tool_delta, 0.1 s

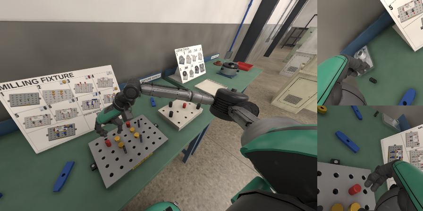R -179 378 265, -1 100 -1, -98 -1 -20, 38, tips 15 20 125, 23 73 125, 7 73 126, -10 40 66, -22 39 59. L -532 300 32, 1 100 1, 59 1 -80, 96, tips 15 12 123, 21 -106 124, 4 -106 125, -13 -107 122, -28 -104 102. Base. Head -26 35. Camera 477, 3 65 76, 100 -4 0

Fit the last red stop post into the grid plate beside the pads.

R480452493500500500501t500500500i500500500r500500499l500500500 L501500500500500500500 B500500500
